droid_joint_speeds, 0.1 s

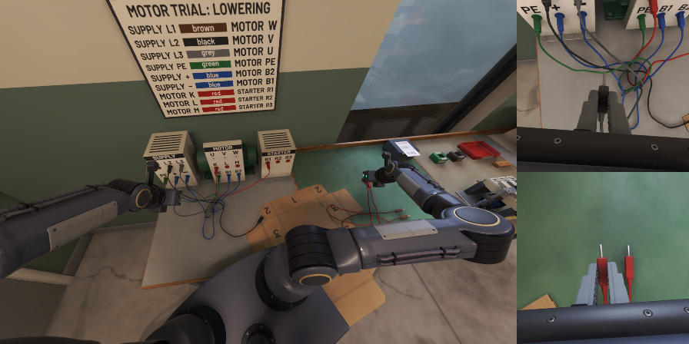R joints -57 -57 -108 80 -61 37 -15, 183 -760 54, 37 -29 -88, -60 -80 1, 11. L joints -25 22 -3 117 -28 23 8, 452 48 210, 39 -26 -88, -56 -83 0, 11. Torso joints 592. Base. Head -31 52. Camera 36 -42 749, 53 -32 -78, -52 -85 0

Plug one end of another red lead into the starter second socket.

[0.29, 0.32, 0.41, 0.18, 0.32, 0.33, -0.09, 1.00, 0.00, 0.00, 0.00, 0.00, 0.00, 0.00, 0.00, 1.00, -0.001, 0.000, 0.000, 0.00, 0.00, 0.00]
